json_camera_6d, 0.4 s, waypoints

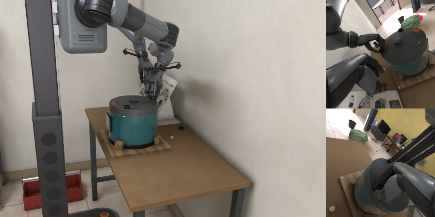R -46 -65 1526, -5 94 33, -62 24 -75, 18, tips 17 29 124, 25 63 124, 6 64 125, -14 43 56. L -106 -153 1676, -5 94 32, -52 -30 80, 29, tips 17 -24 123, 26 -70 125, 6 -69 124, -13 -40 67. Base. Camera 682, 5 -94 -33
{"right": {"position": [-0.046, -0.065, 1.526], "rotation": [0.786, 0.242, -0.570, -0.617, 0.236, -0.751], "gripper": 0.018, "thumb": [0.017, 0.029, 0.124], "index": [0.025, 0.063, 0.124], "middle": [0.006, 0.064, 0.125], "ring": [-0.014, 0.043, 0.056]}, "left": {"position": [-0.106, -0.153, 1.676], "rotation": [-0.851, 0.133, -0.508, -0.523, -0.299, 0.798], "gripper": 0.029, "thumb": [0.017, -0.024, 0.123], "index": [0.026, -0.070, 0.125], "middle": [0.006, -0.069, 0.124], "ring": [-0.013, -0.040, 0.067]}, "base": [0.000, 0.000, 0.000]}

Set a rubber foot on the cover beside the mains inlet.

{"right": {"position": [-0.045, -0.063, 1.528], "rotation": [0.786, 0.242, -0.569, -0.617, 0.236, -0.751], "gripper": 0.003, "thumb": [0.019, 0.046, 0.119], "index": [0.024, 0.055, 0.123], "middle": [0.006, 0.055, 0.121], "ring": [-0.013, 0.043, 0.056]}, "left": {"position": [-0.106, -0.153, 1.676], "rotation": [-0.851, 0.133, -0.508, -0.523, -0.300, 0.798], "gripper": 0.029, "thumb": [0.017, -0.024, 0.123], "index": [0.026, -0.069, 0.125], "middle": [0.006, -0.069, 0.124], "ring": [-0.013, -0.040, 0.067]}, "base": [0.000, 0.000, 0.000]}
